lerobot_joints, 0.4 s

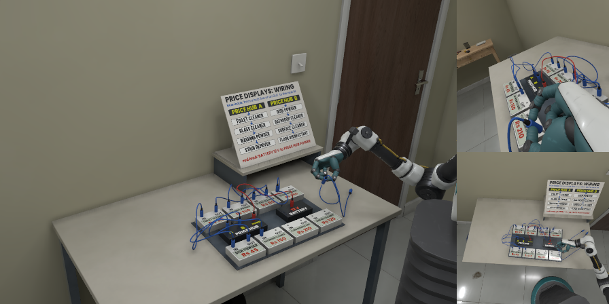R joints 18 29 111 83 -80 22, 466 -146 165, -27 77 -58, 93 36 3, 0, tips 17 36 106, 23 57 108, 7 45 63, -10 43 55, -22 42 50. Torso joints 350. Base. Camera 159 1202 899, 41 -81 -42, -89 -46 2
{"j1.pos": 18.3, "j2.pos": 29.2, "j3.pos": 111.1, "j4.pos": 82.8, "j5.pos": -80.2, "j6.pos": 21.8, "grip.pos": 0, "thumb_x.pos": 17.0, "thumb_y.pos": 36.0, "thumb_z.pos": 105.9, "index_x.pos": 23.1, "index_y.pos": 56.6, "index_z.pos": 107.7, "middle_x.pos": 6.6, "middle_y.pos": 45.3, "middle_z.pos": 62.7, "ring_x.pos": -9.9, "ring_y.pos": 43.1, "ring_z.pos": 55.3, "little_x.pos": -21.9, "little_y.pos": 42.0, "little_z.pos": 50.3, "t1.pos": 350.3, "forward.pos": 0.0, "left.pos": 0.0, "turn_left.pos": 0.0}

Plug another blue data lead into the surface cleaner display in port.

{"j1.pos": 18.0, "j2.pos": 19.2, "j3.pos": 103.8, "j4.pos": 73.2, "j5.pos": -81.7, "j6.pos": 15.0, "grip.pos": 0, "thumb_x.pos": 21.1, "thumb_y.pos": 52.9, "thumb_z.pos": 96.0, "index_x.pos": 22.3, "index_y.pos": 40.1, "index_z.pos": 96.1, "middle_x.pos": 6.6, "middle_y.pos": 45.3, "middle_z.pos": 62.9, "ring_x.pos": -10.1, "ring_y.pos": 43.5, "ring_z.pos": 55.7, "little_x.pos": -21.5, "little_y.pos": 42.0, "little_z.pos": 50.4, "t1.pos": 350.3, "forward.pos": 0.0, "left.pos": 0.0, "turn_left.pos": 0.0}
